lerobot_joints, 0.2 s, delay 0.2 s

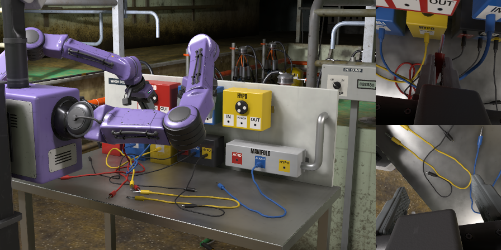R joints 160 90 52 113 -14 -141 20, 385 -396 282, 9 19 -98, 91 -42 0, 94. L joints 132 -5 58 79 -55 -67 92, 575 -94 229, 56 -5 -83, -8 -100 0, 13. Torso joints 669. Base. Camera -1001 -1210 610, 83 51 -22, 52 -86 0
{"right_j1.pos": 159.7, "right_j2.pos": 90.4, "right_j3.pos": 52.1, "right_j4.pos": 113.1, "right_j5.pos": -13.9, "right_j6.pos": -141.4, "right_j7.pos": 19.6, "right_grip.pos": 100, "left_j1.pos": 131.9, "left_j2.pos": -4.6, "left_j3.pos": 58.1, "left_j4.pos": 79.4, "left_j5.pos": -55.3, "left_j6.pos": -67.4, "left_j7.pos": 91.8, "left_grip.pos": 13, "t1.pos": 668.7, "forward.pos": 0.0, "left.pos": 0.0, "turn_left.pos": 0.0}

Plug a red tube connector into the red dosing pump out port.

{"right_j1.pos": 159.7, "right_j2.pos": 90.5, "right_j3.pos": 52.1, "right_j4.pos": 113.1, "right_j5.pos": -13.9, "right_j6.pos": -141.4, "right_j7.pos": 19.6, "right_grip.pos": 100, "left_j1.pos": 127.7, "left_j2.pos": -9.2, "left_j3.pos": 54.9, "left_j4.pos": 69.6, "left_j5.pos": -54.3, "left_j6.pos": -68.2, "left_j7.pos": 91.4, "left_grip.pos": 0, "t1.pos": 668.7, "forward.pos": 0.0, "left.pos": 0.0, "turn_left.pos": 0.0}
